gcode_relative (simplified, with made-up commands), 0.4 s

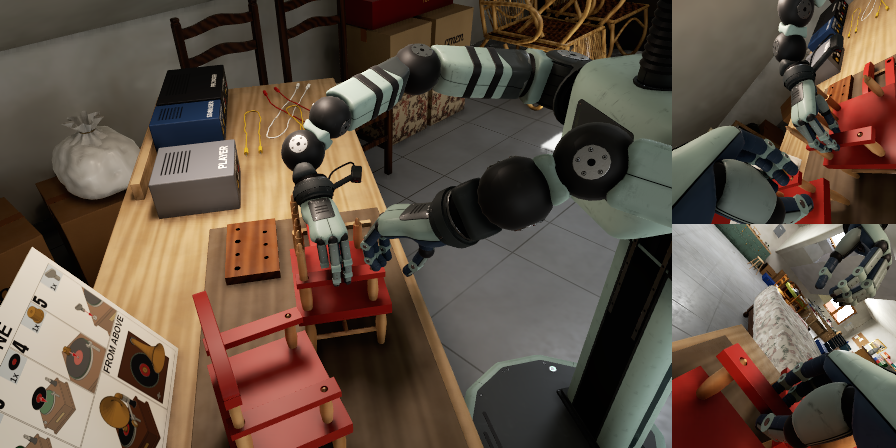R 576 67 176, -4 29 -96, -7 95 29, 21, tips 14 26 105, 19 61 107, 1 59 108, -9 34 56. L 520 188 285, 15 -15 -98, -70 68 -21, 20, tips 13 -23 105, 18 -56 106, 4 -56 105, -10 -56 102. Base. Camera 663 665 714, -11 -80 -59, -98 18 -6

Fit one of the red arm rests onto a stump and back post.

T1 G91 G1 X0.0 Y0.0 Z0.0 A0.0 B0.0 C0.0 S19.9
T1 M100 (thumb) -0.4 -9.4 2.2
T1 M100 (index) 0.0 3.5 0.4
T1 M100 (middle) -0.5 5.2 1.3
T2 G91 G1 X0.0 Y0.0 Z0.0 A0.0 B0.0 C0.0 S20.3
